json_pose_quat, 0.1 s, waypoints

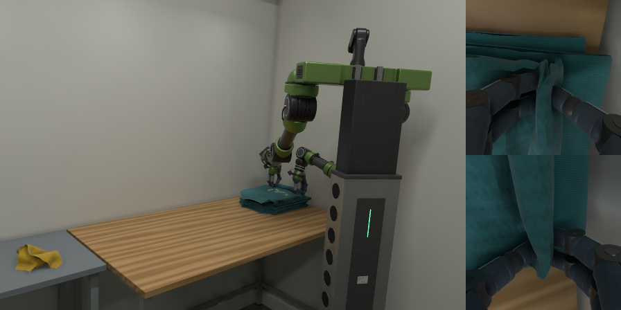R 598 -42 886, 22 -29 -93, 44 -82 36, 3, tips 0 -12 144, 12 8 146, -12 8 147. L 769 64 884, 13 -10 -99, 48 -87 15, 4, tips 0 11 143, 12 -10 146, -12 -9 145. Base. Camera -1483 868 1449, 96 -22 -16, -22 -97 5
{"right": {"position": [0.598, -0.042, 0.886], "rotation": [0.170, 0.952, 0.245, 0.071], "gripper": 0.003, "thumb": [0.000, -0.012, 0.144], "index": [0.012, 0.008, 0.146], "middle": [-0.012, 0.008, 0.147]}, "left": {"position": [0.769, 0.064, 0.884], "rotation": [0.065, 0.964, 0.251, 0.053], "gripper": 0.004, "thumb": [0.000, 0.011, 0.143], "index": [0.012, -0.010, 0.146], "middle": [-0.012, -0.009, 0.145]}, "base": [0.000, 0.000, 0.000]}

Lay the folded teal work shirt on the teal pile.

{"right": {"position": [0.598, -0.041, 0.887], "rotation": [0.162, 0.952, 0.249, 0.071], "gripper": 0.000, "thumb": [0.000, 0.017, 0.127], "index": [0.012, -0.016, 0.133], "middle": [-0.012, -0.018, 0.133]}, "left": {"position": [0.770, 0.064, 0.886], "rotation": [0.069, 0.964, 0.251, 0.056], "gripper": 0.000, "thumb": [0.000, -0.015, 0.128], "index": [0.012, 0.014, 0.134], "middle": [-0.012, 0.013, 0.134]}, "base": [0.000, -0.001, 0.000]}
